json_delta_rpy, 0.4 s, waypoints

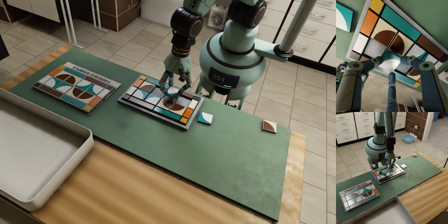R 383 -134 927, 6 -5 -100, 4 -100 5, 44, tips 0 -31 147, 26 15 147, -24 14 147. Base. Camera 1034 91 1516, -65 -23 -72, -42 90 9

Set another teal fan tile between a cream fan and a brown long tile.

{"arm": {"position": {"x": -4.1, "y": -8.7, "z": -6.0}, "rotation": {"roll": -0.4, "pitch": 0.2, "yaw": -0.3}, "grip": 0.20, "thumb": {"thumb_x": 0.0, "thumb_y": 13.6, "thumb_z": -4.8}, "index": {"index_x": -15.9, "index_y": -9.2, "index_z": -6.9}, "middle": {"middle_x": 15.0, "middle_y": -9.2, "middle_z": -6.9}}, "base": {"forward": 0.0, "left": -0.2, "turn_left": 0.0}}
